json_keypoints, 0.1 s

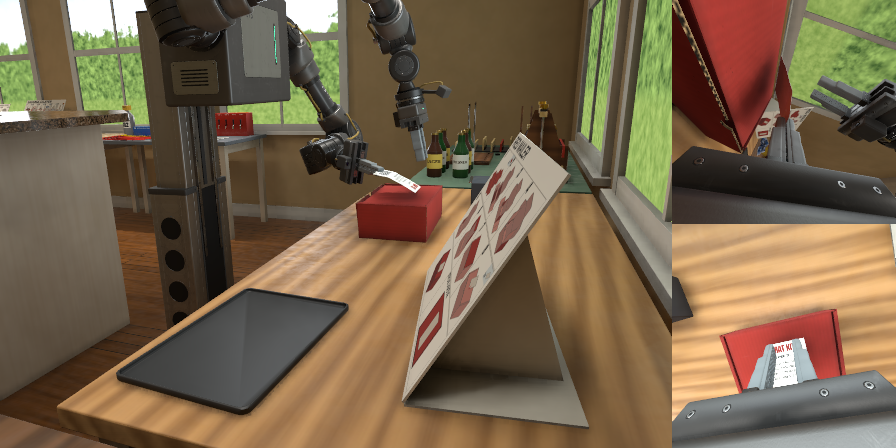R 529 7 986, 21 -1 -98, -5 -100 0, 24. L 419 23 942, 81 -57 -14, 17 -1 99, 0. Base. Camera 686 -1199 1146, -29 92 -26, 96 29 -3
{"right": {"points": [503.8, 8.2, 1102.9, 529.9, 29.1, 985.5, 527.8, -14.8, 985.5]}, "left": {"points": [321.6, 91.1, 959.4, 420.3, 22.6, 952.0, 416.9, 22.7, 932.2]}, "base": [0.0, 0.0, 0.000]}

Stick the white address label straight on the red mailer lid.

{"right": {"points": [503.6, 7.2, 1077.7, 529.7, 28.1, 960.4, 527.6, -15.8, 960.3]}, "left": {"points": [324.8, 87.6, 946.8, 423.5, 19.0, 939.3, 420.0, 19.1, 919.6]}}
